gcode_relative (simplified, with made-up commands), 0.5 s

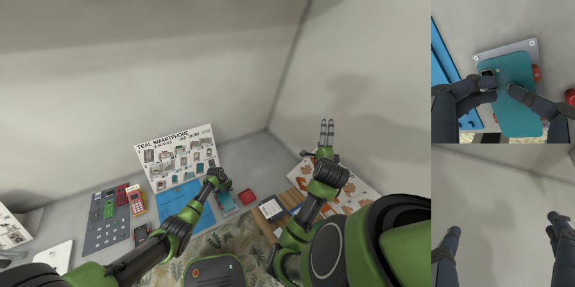R 501 -540 1273, 87 -46 19, -3 34 94, 126, tips 0 -75 146, 12 74 147, -12 74 147. L 512 -105 795, 1 15 -99, -6 -99 -15, 13, tips 0 15 129, 12 -15 131, -12 -14 130. Base. Camera 112 -14 1707, 67 -9 -73, -13 -99 0

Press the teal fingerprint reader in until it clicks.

T1 G91 G1 X-0.2 Y0.4 Z0.3
T2 G91 G1 X0.2 Y0.1 Z-5.8 A0.3 B0.0 C0.2 S16.1
T2 M100 (thumb) 0.0 2.2 1.5
M100 (base) -0.3 0.1 0.0
